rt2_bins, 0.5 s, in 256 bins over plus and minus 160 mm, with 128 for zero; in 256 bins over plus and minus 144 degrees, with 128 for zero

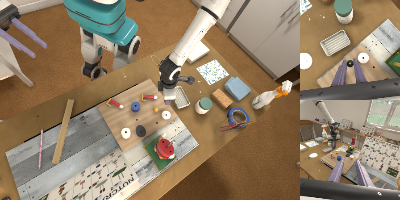R 427 44 336, 6 91 -40, 100 -6 -1, 40. L 255 521 89, -8 16 -98, 89 45 0, 23. Base. Camera 635 518 801, -43 -9 -90, -43 90 11

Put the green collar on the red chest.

0 128 128 128 128 128 128 175 176 142 222 128 128 111 255 128 128 128
